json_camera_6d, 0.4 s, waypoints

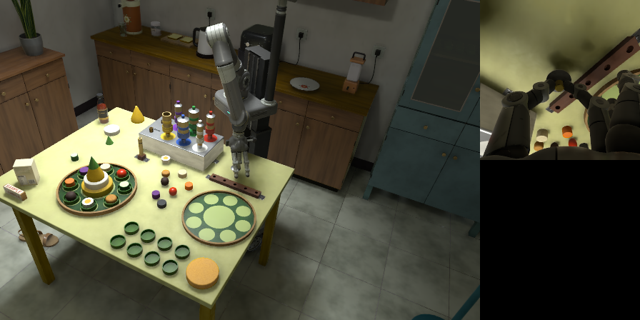R -20 20 1958, -6 83 55, 27 54 -79, 12, tips 0 -20 176, 30 109 169, 0 15 178, -30 109 168. Base. Camera 2133, 8 -79 -60
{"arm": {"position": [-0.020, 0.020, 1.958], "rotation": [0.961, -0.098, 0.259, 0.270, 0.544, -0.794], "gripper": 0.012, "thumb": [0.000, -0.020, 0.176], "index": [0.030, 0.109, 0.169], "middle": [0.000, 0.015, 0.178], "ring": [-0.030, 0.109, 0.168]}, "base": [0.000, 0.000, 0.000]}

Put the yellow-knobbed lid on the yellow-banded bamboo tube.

{"arm": {"position": [-0.067, -0.050, 1.906], "rotation": [0.961, -0.101, 0.257, 0.269, 0.547, -0.793], "gripper": 0.000, "thumb": [0.000, -0.012, 0.173], "index": [0.030, 0.098, 0.175], "middle": [0.000, 0.003, 0.173], "ring": [-0.030, 0.097, 0.175]}, "base": [0.000, 0.000, 0.001]}
